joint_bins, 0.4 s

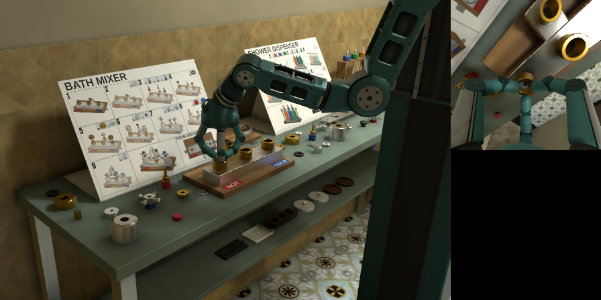R joints 56 9 96 -13 -67 -161, 297 -359 73, -1 0 -100, -28 96 0, 20, tips 0 -19 135, 16 9 136, -15 9 136. Torso joints 785. Base. Camera 1042 366 526, -67 -64 -38, -69 72 1

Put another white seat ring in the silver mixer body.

153 119 152 131 114 122 56 128 125 129 131 130 128 124 130 128 128 128 128 128
